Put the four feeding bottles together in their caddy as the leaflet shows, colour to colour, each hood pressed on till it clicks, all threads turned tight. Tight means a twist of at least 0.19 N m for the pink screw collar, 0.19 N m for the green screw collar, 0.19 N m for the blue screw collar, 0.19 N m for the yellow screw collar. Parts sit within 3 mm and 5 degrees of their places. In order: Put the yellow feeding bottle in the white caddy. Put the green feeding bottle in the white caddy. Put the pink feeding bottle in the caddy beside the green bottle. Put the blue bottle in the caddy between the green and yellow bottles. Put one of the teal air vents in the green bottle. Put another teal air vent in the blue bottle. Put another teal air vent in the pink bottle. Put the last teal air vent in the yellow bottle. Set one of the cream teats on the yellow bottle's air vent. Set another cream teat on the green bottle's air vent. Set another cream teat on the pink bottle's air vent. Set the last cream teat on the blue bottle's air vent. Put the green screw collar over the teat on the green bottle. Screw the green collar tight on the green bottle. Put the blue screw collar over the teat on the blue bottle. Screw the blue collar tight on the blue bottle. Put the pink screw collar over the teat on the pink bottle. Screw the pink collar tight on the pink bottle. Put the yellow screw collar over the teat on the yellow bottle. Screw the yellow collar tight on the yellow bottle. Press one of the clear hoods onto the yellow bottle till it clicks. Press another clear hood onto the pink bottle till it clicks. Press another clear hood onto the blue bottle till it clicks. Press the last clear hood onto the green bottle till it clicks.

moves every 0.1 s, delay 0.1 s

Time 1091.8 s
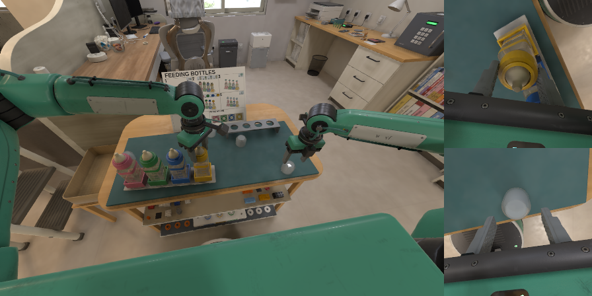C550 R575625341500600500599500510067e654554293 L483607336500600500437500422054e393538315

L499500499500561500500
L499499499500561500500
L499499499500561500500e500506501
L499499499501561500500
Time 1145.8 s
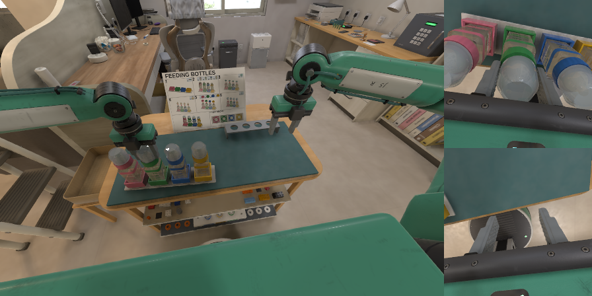C549 R553590347500600500599500510061e639541313 L439605332500600499599500511051e360535285

L500515499
L500516499
hold
hold
L500512499
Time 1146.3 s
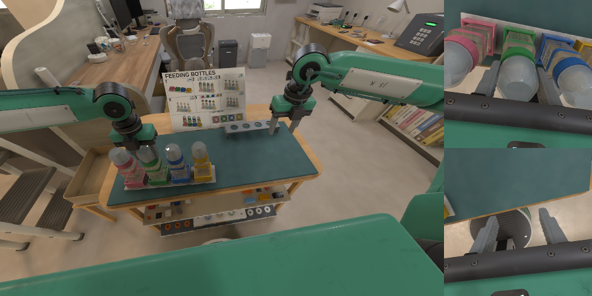C549 R553590347500600500599500511061e639541313 L439605332500600499599500511051e360535285

L500507499
L500502499
L500497499
L500493498
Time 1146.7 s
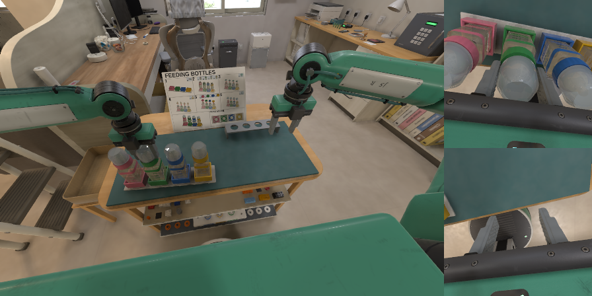C549 R553590347500600500599500511061e640541312 L439604332501600498599500511051e360535284

L500489498
L500487498
L500488499
L500493500
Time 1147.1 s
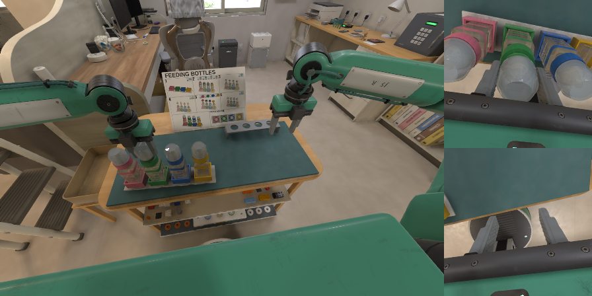C549 R553590347500600500599500511061e640540312 L439600331502600498599499511051e359534283

hold
hold
hold
L500505499e501499501
L500510499
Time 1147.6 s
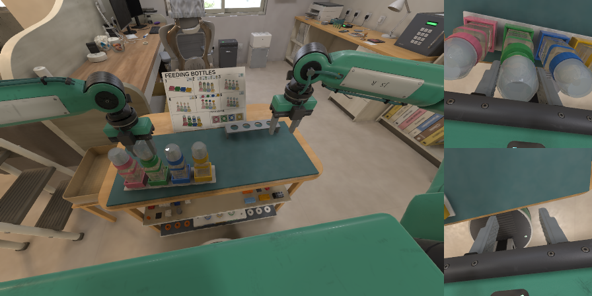C550 R553590347500600500599500511061e640540312 L439599331502600498599499511051e359533283

L500512499
L500511499
L500507499
hold
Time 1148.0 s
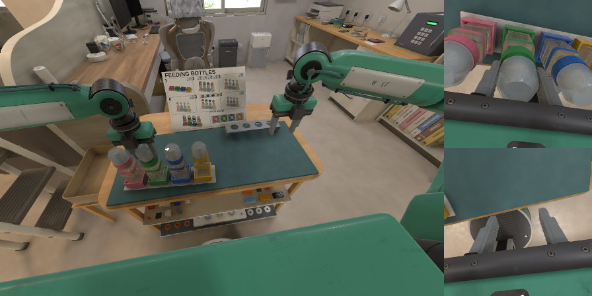C550 R553589347500600500599500511061e640540312 L439603331501600498599499511051e360534283

hold
L500500499500500500516
hold
hold
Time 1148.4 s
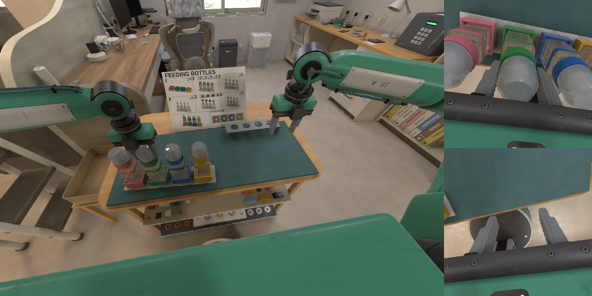C550 R553589347500600500599500511061e640540312 L439604331501600498599499511056e360534284

hold
L499494499
L499486499
L500478499501500500500
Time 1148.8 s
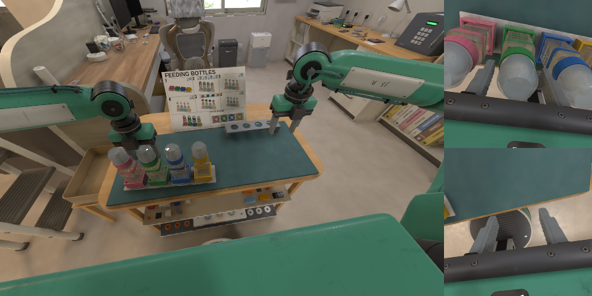C550 R553589347500600500599500511061e640540312 L439603331501600498599499511067e360534283

L500473498501500501500
L500473498501500501500
L500477499501500501500
L500485499e502491499
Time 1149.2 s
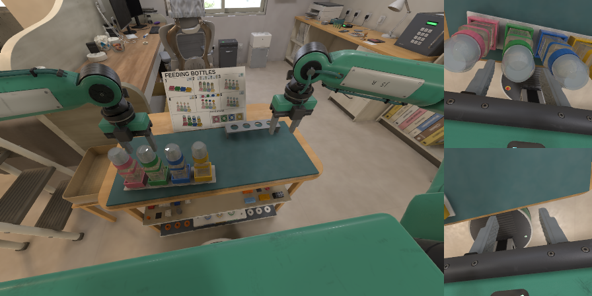C550 R553589347500600500599500511061e640540312 L439593331501600500599500511067e360530282

hold
hold
hold
L500499499500500500460
